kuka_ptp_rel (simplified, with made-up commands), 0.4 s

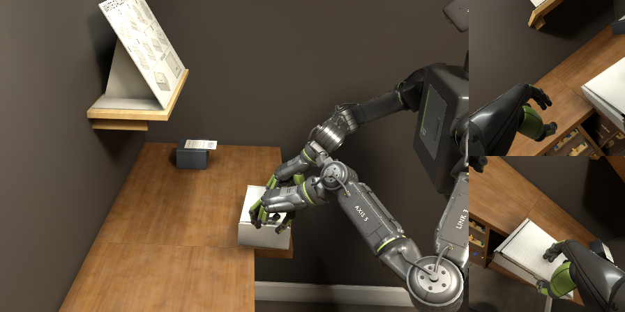R joints 50 30 -72 118 23 -95 75, 435 -68 893, -2 -1 -100, 100 -2 -2, 47, tips 14 19 124, 24 80 125, 6 81 125, -10 41 62, -21 40 57. L joints 31 46 -43 127 20 -73 54, 478 162 949, 23 -11 -97, -97 9 -24, 33, tips 15 -23 124, 24 -71 125, 7 -71 125, -10 -40 66, -21 -39 59. Torso joints 458. Base. Camera 462 1174 1593, 9 -90 -42, -99 -11 3

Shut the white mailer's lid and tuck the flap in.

R: PTP_REL {A1 0.66, A2 -1.31, A3 2.75, A4 -4.73, A5 8.51, A6 -0.38, A7 -3.30}
R: GRIP(44.2)
R: SET_middle({middle_x 0.1, middle_y -2.2, middle_z 0.0})
L: GRIP(33.6)
